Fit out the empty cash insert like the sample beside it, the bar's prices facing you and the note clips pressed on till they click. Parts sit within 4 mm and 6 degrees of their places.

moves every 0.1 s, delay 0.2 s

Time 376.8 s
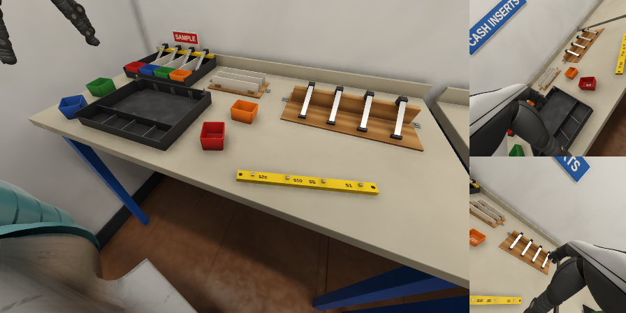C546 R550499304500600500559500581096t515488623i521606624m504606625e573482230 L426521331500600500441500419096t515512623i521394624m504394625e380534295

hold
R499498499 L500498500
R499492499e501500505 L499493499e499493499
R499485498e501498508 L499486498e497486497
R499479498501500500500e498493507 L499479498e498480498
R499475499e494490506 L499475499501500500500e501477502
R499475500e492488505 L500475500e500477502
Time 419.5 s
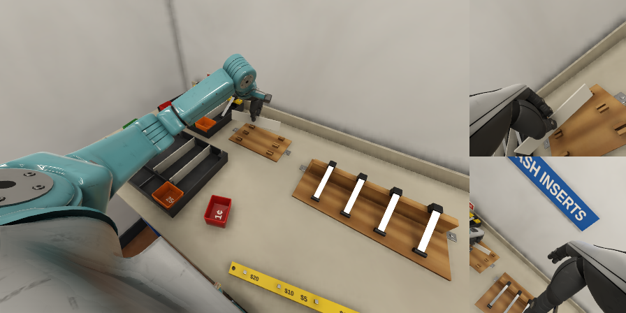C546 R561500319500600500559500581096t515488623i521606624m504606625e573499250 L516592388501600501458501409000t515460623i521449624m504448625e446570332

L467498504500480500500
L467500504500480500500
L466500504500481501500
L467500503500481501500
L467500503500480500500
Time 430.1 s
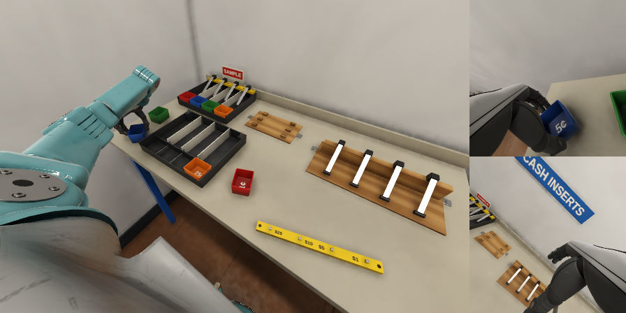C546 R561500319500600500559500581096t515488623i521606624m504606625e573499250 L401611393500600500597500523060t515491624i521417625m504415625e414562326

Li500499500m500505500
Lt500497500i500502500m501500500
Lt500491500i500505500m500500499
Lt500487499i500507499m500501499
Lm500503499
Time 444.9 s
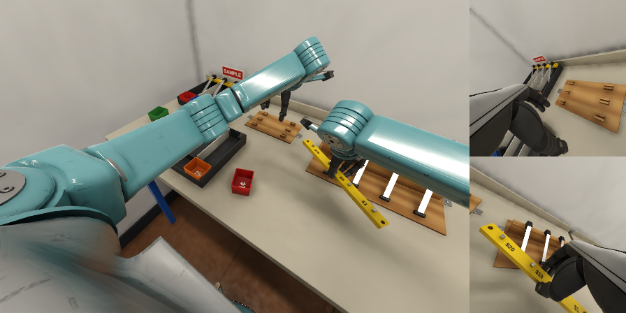C546 R571596324500600500594500533021t515529624i522564625m504565626e588544255 L533583382500600500546500411071t515496624i521410625m504410625e481557329

B515511531
B520515543
B525518554
B529521562
B532524567
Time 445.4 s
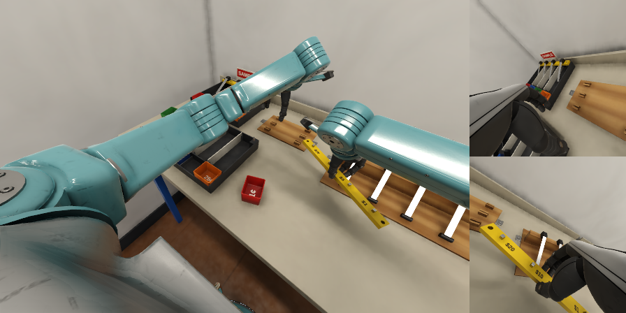C546 R570596325500600500594500533021t515529624i522564625m504565626e588544255 L533583382499600500546500411071t515496624i521410625m504410625e481557330

B533525571
B533525573
B533525572
B531524568
B529522563
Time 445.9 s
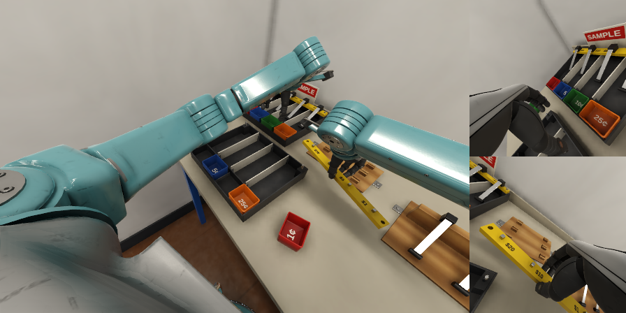C546 R570597324500600500594501533021t515529624i522564625m504565626e588544255 L533584382500600500546500411071t515496624i521410625m504410625e481557329

B525519555
B521515545
B516511534
B510507522
B504503509
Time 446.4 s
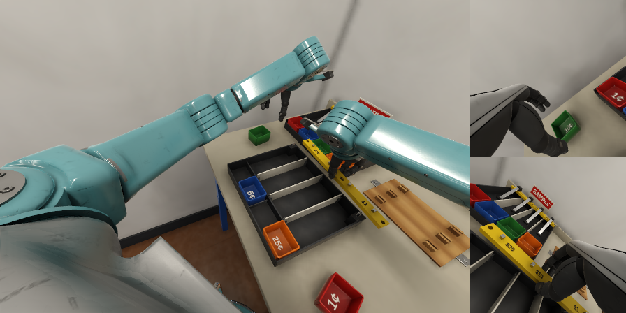C547 R571596324500600500594500533021t515529624i522564625m504565626e588544255 L533584382500600500546500411071t515496624i521410625m504410625e481557329

hold
hold
hold
hold
hold
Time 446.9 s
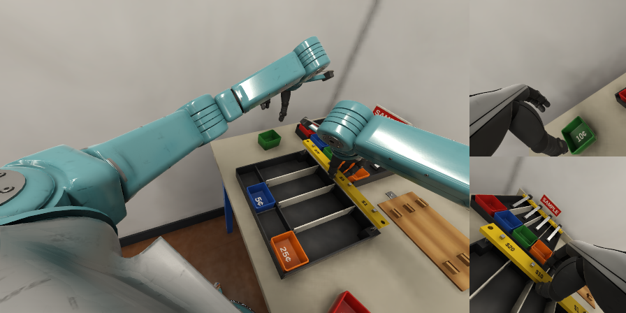C546 R571596325500600500594500533021t515529624i522564625m504565626e588544256 L533583382500600500546500411071t515496624i521410625m504410625e481557330

hold
R501506500499500499500
R501511501497501499500i499494499m500495498
R500508501
hold
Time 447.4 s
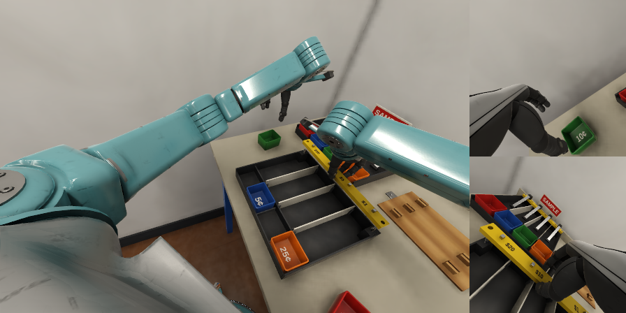C546 R571597324500600499594500533021t515529624i522564625m504565626e588545255 L533583382500600500546500411071t515496624i521410625m504410625e481557329

R500500500
hold
hold
hold
hold
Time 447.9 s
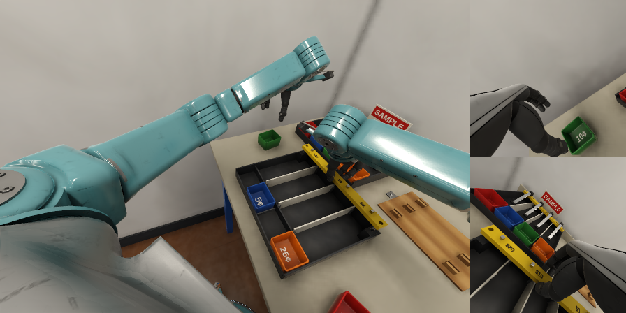C546 R571600325500600497595500532021t515529624i521564626m504564625e586546256 L533583382500600500546500411071t515496624i521410625m504410625e481557329

hold
R500500499
hold
hold
hold
R500501500503499500500
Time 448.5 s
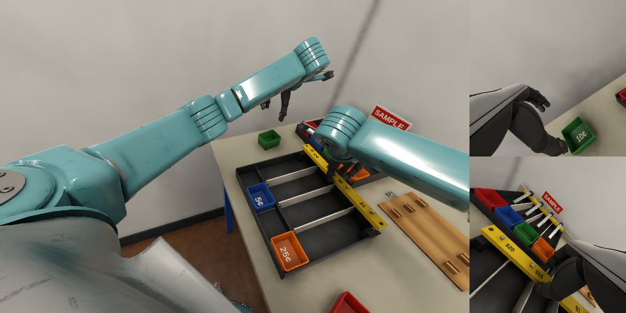C546 R571600324500600497595500532021t515529624i521564626m504564625e586546256 L533583382500600500546500411071t515496624i521410625m504410625e481557329

R500503499505498500500
hold
R500500499501499501500
hold
R500500500
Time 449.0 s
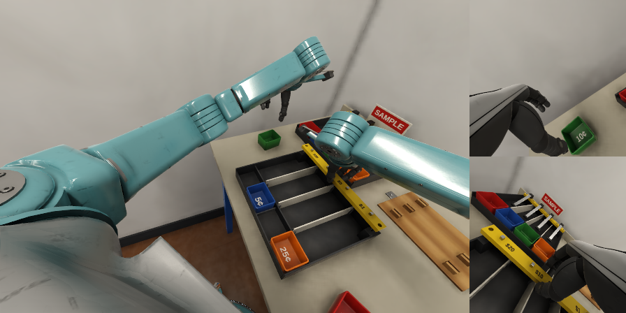C546 R571601324500600502594499534021t515529624i521564626m504564625e588547255 L533583382500600500546500411071t515496624i521410625m504410625e481557329

hold
R500501500
R500502500
R500505500
R500507500
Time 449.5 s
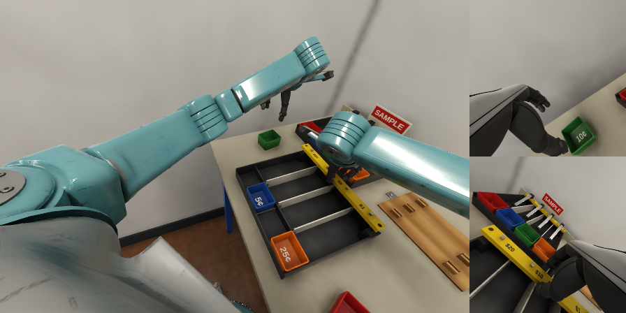C546 R571601324500600502594500534021t515529624i521564626m504564625e589547254 L533583382500600500546500411071t515496624i521410625m504410625e481557329

R500509500
R500510500
R500508500
R500506500
hold
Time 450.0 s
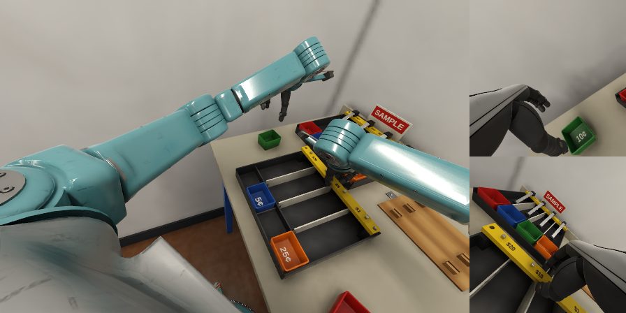C546 R571605324500600502594500534021t515529624i521564626m504564625e589549254 L533584382500600500546500411071t515496624i521410625m504410625e481557329

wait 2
Rt500505499i500496499m500498499
Rt500501500i500500501m500499500
Rt500499500i500501500m500501500
Rt500498500i500502500m500502500
Rt500498500i500502500m500502500
Rt500497500i500503500m500503500
Rt500495500i500506500m500506500
Rt500496500i500505499
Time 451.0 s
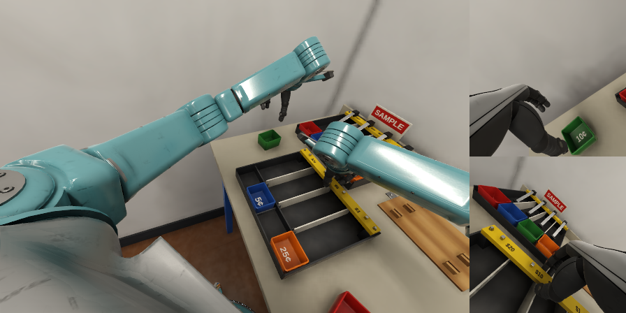C546 R571606324500600502594500534026t515526625i521567626m504567626e588550254 L533583382500600500546500411071t515496624i521410625m504410625e481557329

Rm500503500
R500499500
R500494499
R502486497500499500500t500501500m500499500
R507478490500495500500i500498500
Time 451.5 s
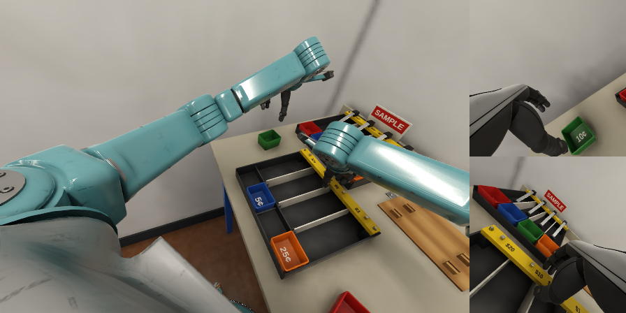C546 R571606324500600502594500534035t515522624i521572625m504572626e588550254 L533583382500600500546500411071t515496624i521410625m504410625e481557329

R514473480500491500500e529481480
R522478470500487500500
R528489462500483499500
R530497459499481500500
R531500458499481500500e538495443
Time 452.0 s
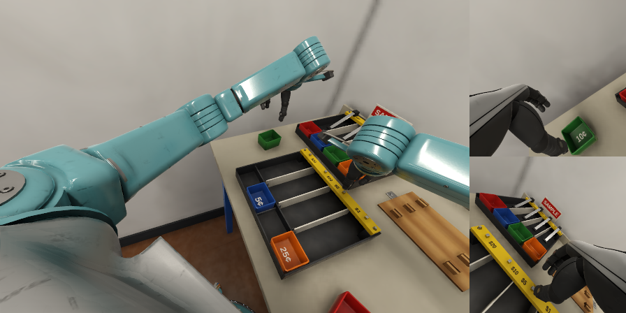C546 R578595314500600503587499549033t515523624i521570625m504571626e600543246 L533583382500600500546500411071t515496624i521410625m504410625e481557329

R530500458499481500500
R530500458499481500500
R531500458499482500500
R531500458500482500500
R531500458500481500500
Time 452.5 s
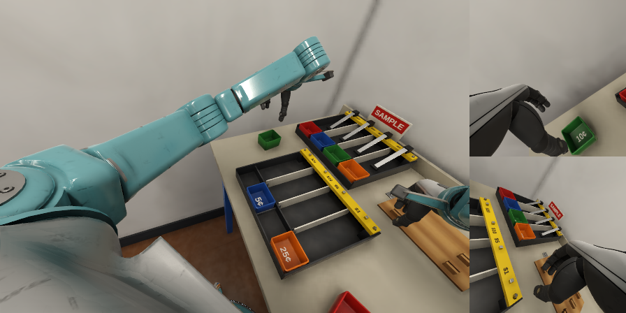C546 R594595292500600502565499576033t515523624i521570625m504571626e619542215 L533584382500600500546500411071t515496624i521410625m504410625e481557329

R531500458499481500500e500493431
R531500458499482500500
R531500459499482500500
R531500459500481499500
R531500458500481499500
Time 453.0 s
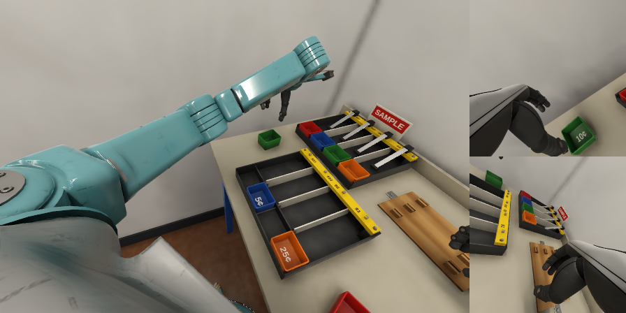C546 R610594269499600501535499594033t515523624i521570625m504571626e621540178 L533583382500600500546500411071t515496624i521410625m504410625e481557329

R531500458499481499500
R531500458499480500500
R531501458499480500500
R530501458499480499500
R529500460499481499500
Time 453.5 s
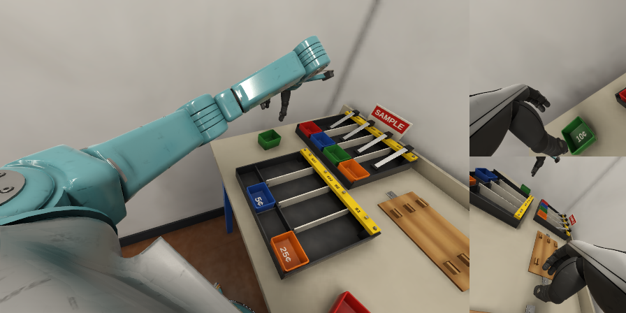C546 R627594246500600501501499600033t515523624i521570625m504571626e612540154 L533583382500600500546500411071t515496624i521410625m504410625e481557329

R528500462500482500500
R523500469500485500500
R515500479499490499500
R508500489499494499500
hold
